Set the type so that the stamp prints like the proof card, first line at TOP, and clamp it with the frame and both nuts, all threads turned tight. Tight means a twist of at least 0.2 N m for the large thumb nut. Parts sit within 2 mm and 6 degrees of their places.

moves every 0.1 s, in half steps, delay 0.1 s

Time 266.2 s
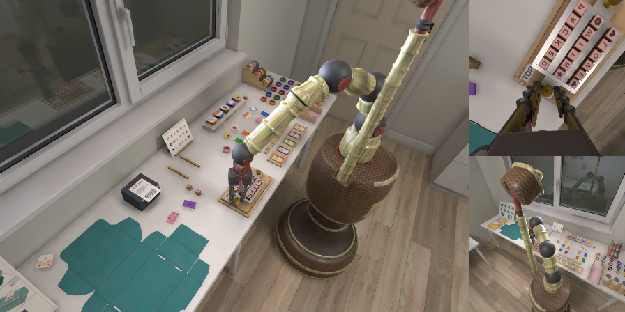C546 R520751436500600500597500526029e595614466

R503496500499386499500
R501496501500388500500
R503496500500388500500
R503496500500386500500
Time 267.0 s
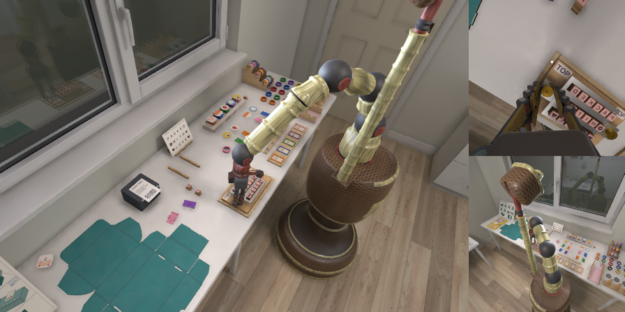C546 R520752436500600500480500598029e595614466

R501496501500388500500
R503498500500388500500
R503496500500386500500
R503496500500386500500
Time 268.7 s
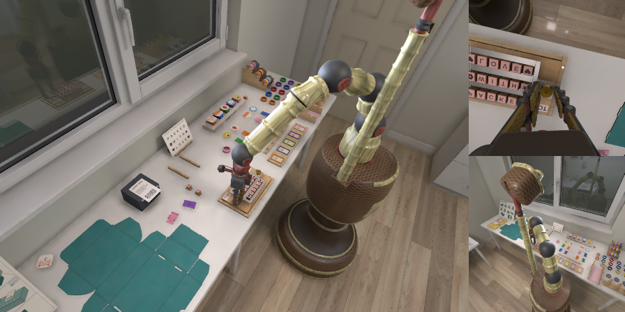C546 R520752436500600500469500405029e595614466

Re497516497
hold
hold
hold
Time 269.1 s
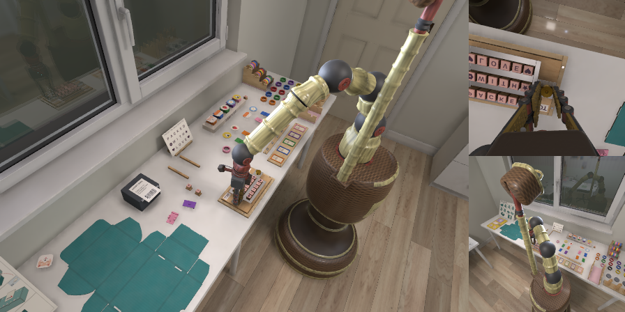C546 R520752436500600500469500405024e595615466

hold
hold
R503496500500526500500
R503496500500568500500
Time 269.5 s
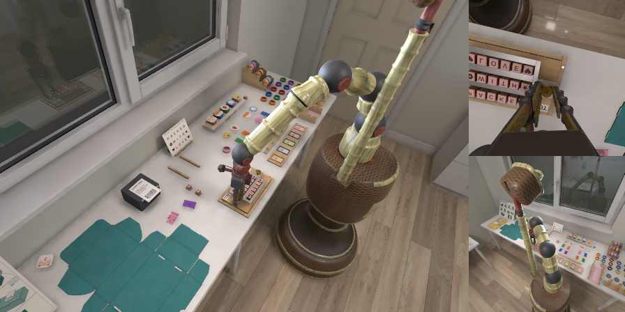C546 R520752436500600500469500405023e595615466

R503496500500602500500
R503496500500614500500
R503496500500616500500
R501496499500616500500
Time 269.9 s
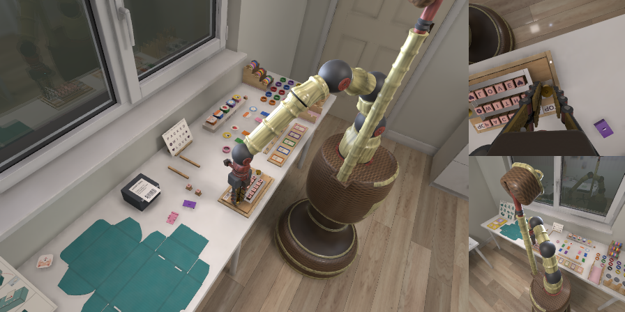C546 R520752436500600500414500448023e595615466

R501496499503616500500
R501496499503616500500
R501496499500616500500
R501496499499616501500
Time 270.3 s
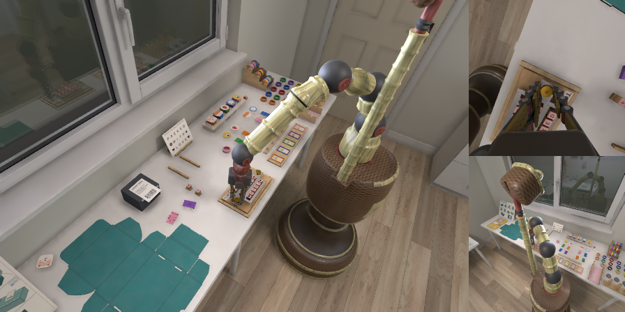C546 R520752436500600501404500528023e595615466

R501496499499616501500
R501496499501616501500
R501496499501616501500
R501496499501616501500
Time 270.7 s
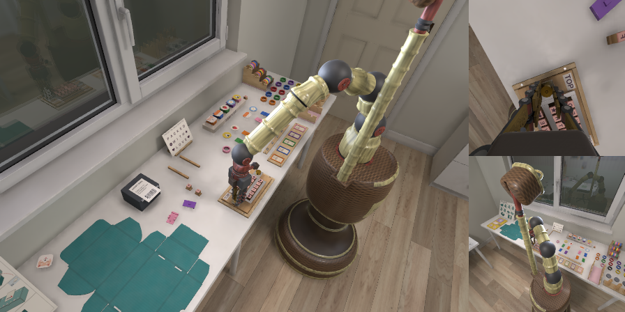C546 R520752436500600500455500589023e595615466

R501496499500616503500
R501496499501616501500
R501496499501616501500
R501496499501616501500
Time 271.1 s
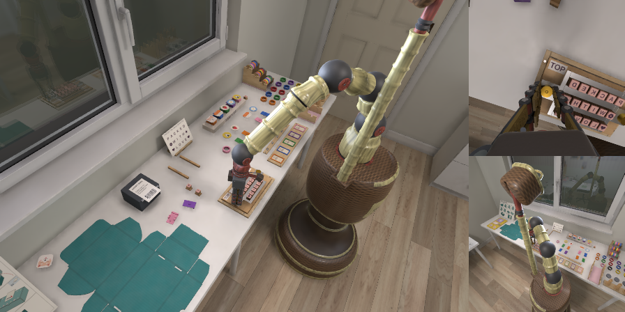C546 R520752436501600500535500594023e595615466

R501496499501616501500
R501496499501616501500
R500496500501616501500
R500496500501616501500
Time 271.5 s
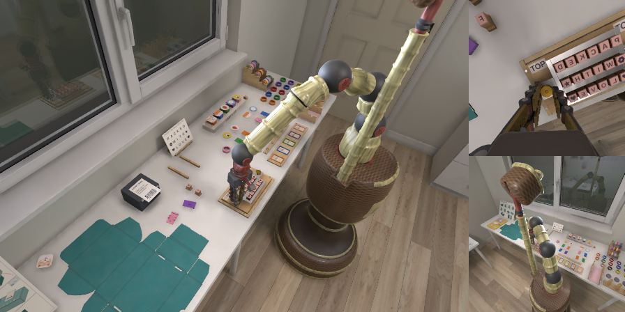C546 R520752436500600500592500539023e595615466

R501496501501618501500
R503496500501618501500
R501496499500594503500
R501496499500550500500
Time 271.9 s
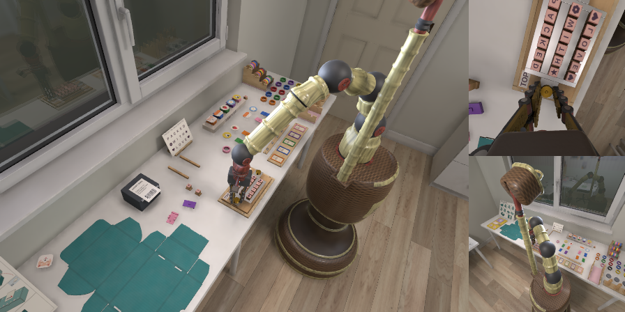C546 R520752436500600500592500460024e595615466

hold
R503496500500502500500
hold
R503496500500500500510
R503496500500500500506
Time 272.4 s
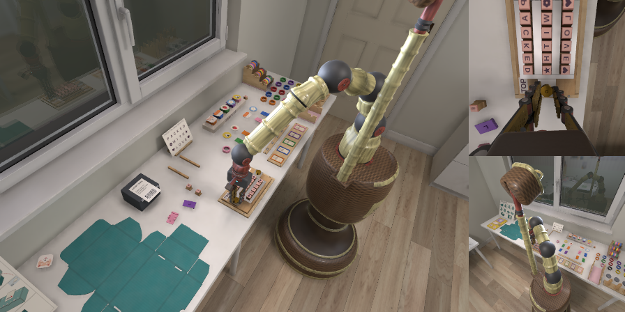C546 R520752436500600500586500449023e595615466

hold
hold
R503496500
hold
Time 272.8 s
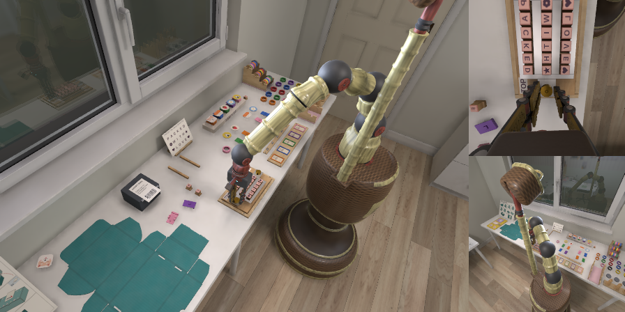C546 R520752436500600500586500449029e595615466

R503496500
R503492500
R503480500
R503458500
R503426500
R503390500
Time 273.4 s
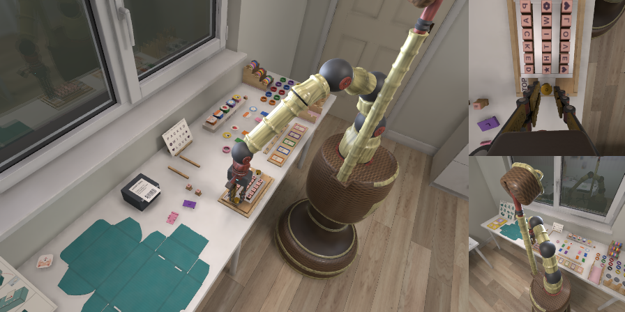C546 R520746436500600500586500449029e598611467

R501380499
R501400499
R503440500
R500472500
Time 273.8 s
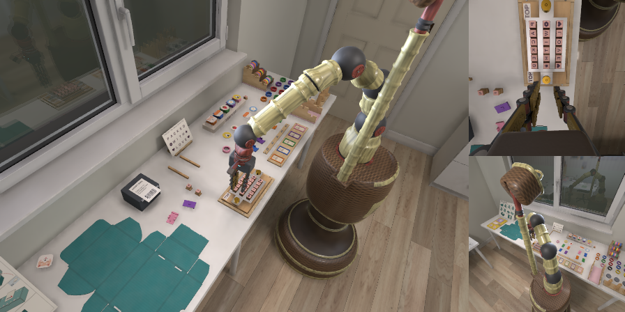C546 R520727436500600500586500449029e604604470

hold
hold
hold
hold
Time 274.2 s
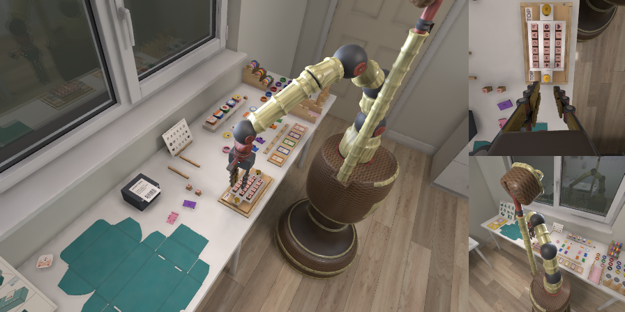C546 R520724436500600500586500449029e605603470

hold
hold
hold
hold
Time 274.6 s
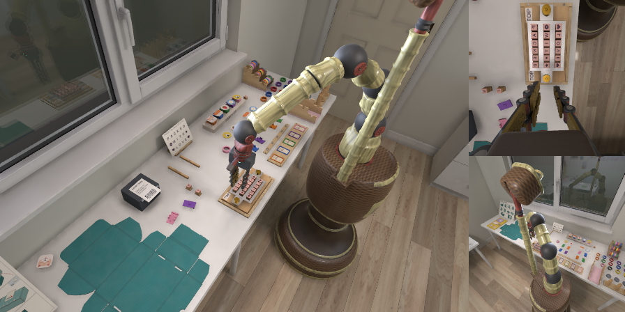C546 R520724436500600500586500449029e605603470

hold
hold
hold
hold
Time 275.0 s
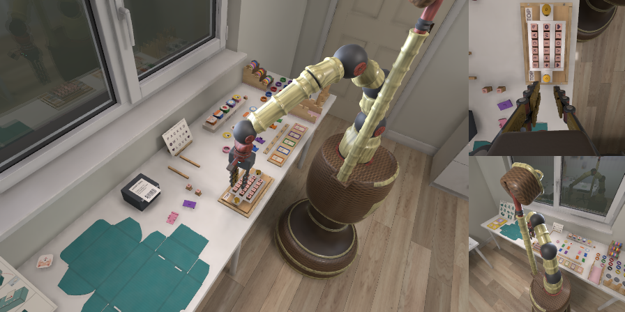C546 R520724436500600500586500449029e605603470

done
